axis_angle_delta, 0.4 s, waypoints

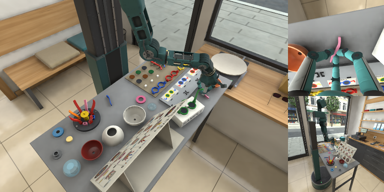R 431 247 15, 0 0 -100, -62 -78 0, 6, tips 0 -14 152, 9 5 151, -9 5 151. Base. Camera 617 -502 759, -43 49 -75, 75 67 1

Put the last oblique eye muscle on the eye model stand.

position: -0.1 -0.1 1.9; rotation: -0.87 0.50 0.00 0.2; gripper: 0.0; thumb: 0.0 1.0 -0.5; index: -0.7 -0.4 -0.4; middle: 0.6 -0.5 -0.4
